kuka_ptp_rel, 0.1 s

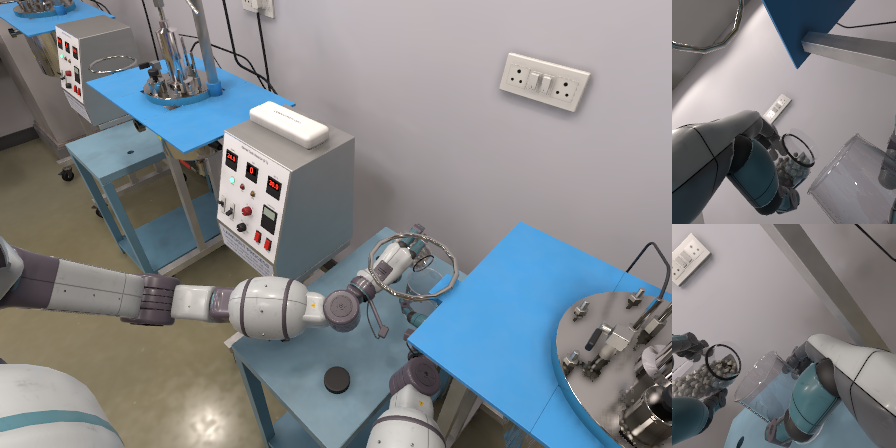R joints 48 34 -39 87 -26 -11 148, 846 -143 732, 53 82 -24, 84 -54 0, 85, tips 22 6 153, 30 110 155, 6 111 154. L joints 60 11 -56 83 -78 -52 83, 878 -69 846, 94 17 -31, -34 24 -91, 58, tips 21 -18 153, 30 -95 154, 6 -98 154. Torso joints 419. Camera 229 -437 1579, 53 52 -67, 70 -72 -1

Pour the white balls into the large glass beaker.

R: GRIP(69.8)
L: PTP_REL {A1 0.25, A2 0.16, A3 -0.46, A4 -0.13, A5 -0.71, A6 0.30, A7 -0.87}
L: GRIP(43.8)
